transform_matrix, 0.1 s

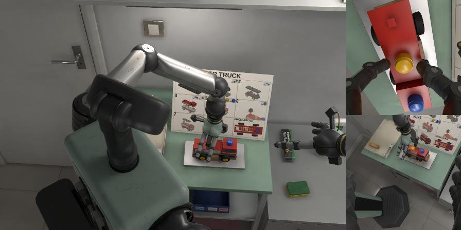R 549 -108 512, -9 78 -61, 97 -8 -24, 126, tips 0 -75 145, 23 74 147, 0 74 147, -23 74 147. L 531 250 106, -1 1 -100, 86 51 0, 35, tips 0 27 145, 23 -103 129, 0 -25 147, -23 -100 131. Base. Camera -109 -486 1443, 34 54 -77, 83 -56 -3
right matrix: 0.236 0.968 -0.087 0.549 0.615 -0.079 0.785 -0.108 0.752 -0.239 -0.614 0.512; gripper: 0.126; thumb: 0.000 -0.075 0.145; index: 0.023 0.074 0.147; middle: 0.000 0.074 0.147; ring: -0.023 0.074 0.147
left matrix: -0.506 0.863 -0.007 0.531 0.863 0.506 0.009 0.250 0.011 -0.001 -1.000 0.106; gripper: 0.035; thumb: 0.000 0.027 0.145; index: 0.023 -0.103 0.129; middle: 0.000 -0.025 0.147; ring: -0.023 -0.100 0.131
base: 0.000 0.000 0.000

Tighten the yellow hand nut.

right matrix: 0.235 0.968 -0.086 0.549 0.615 -0.079 0.785 -0.108 0.753 -0.238 -0.614 0.511
left matrix: -0.845 0.534 -0.003 0.532 0.534 0.845 0.011 0.249 0.009 0.008 -1.000 0.105; thumb: 0.000 0.028 0.145; index: 0.023 -0.102 0.129; ring: -0.023 -0.103 0.129
